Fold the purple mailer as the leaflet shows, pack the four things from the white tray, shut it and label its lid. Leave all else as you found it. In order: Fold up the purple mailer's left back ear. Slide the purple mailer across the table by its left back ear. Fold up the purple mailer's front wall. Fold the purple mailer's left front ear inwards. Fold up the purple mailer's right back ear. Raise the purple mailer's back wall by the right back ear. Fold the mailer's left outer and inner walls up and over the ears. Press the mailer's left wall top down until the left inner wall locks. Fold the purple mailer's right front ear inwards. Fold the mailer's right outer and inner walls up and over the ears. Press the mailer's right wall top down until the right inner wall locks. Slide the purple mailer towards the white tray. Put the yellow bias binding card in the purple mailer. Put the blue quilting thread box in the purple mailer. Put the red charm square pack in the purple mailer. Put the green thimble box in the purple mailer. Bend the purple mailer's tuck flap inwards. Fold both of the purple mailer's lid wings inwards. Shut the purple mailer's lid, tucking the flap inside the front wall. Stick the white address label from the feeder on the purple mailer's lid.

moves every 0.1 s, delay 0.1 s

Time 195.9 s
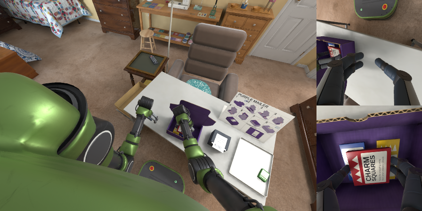C557 R553718336501600499410501544090t500448644i512555646m488555646e551648260 L492700347539591487420541545026t500522646i512479647m488479646e457656266

Rt500492501i500502500m500502500
R501501498t500492501i500499500m500499500
Rt500496501
R501499498
R501495498
R501487498501500500500t500499500
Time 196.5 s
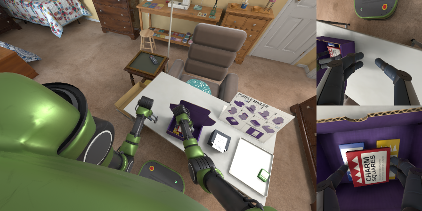C557 R553718336501600499410501544099t500441646i512557646m488557646e551648260 L492700347539591487420541545026t500522646i512479647m488479646e457656266

R501470499506498501500
R500453499512494501500t500502500
R500441497518489501500t500503499
R500438496521486500500
R500453496517489500500t500501500
